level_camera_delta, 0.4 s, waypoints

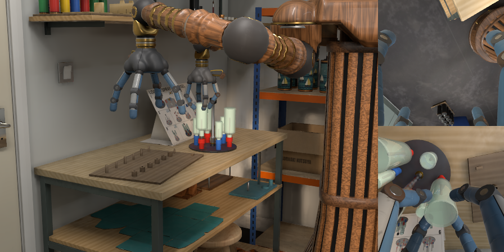R 59 328 2268, 0 100 0, -98 0 -20, 50, tips 0 -35 178, 35 0 178, 0 35 178, -35 0 178. L -127 222 1492, 0 100 0, 27 0 96, 195, tips 0 110 179, 110 0 179, 0 -110 179, -110 0 179. Base. Camera 1357, 0 18 98, 100 0 0

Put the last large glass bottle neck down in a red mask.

R500526499500500500485t500509496i488499495m500487494r513499494 L500500500 B500500500
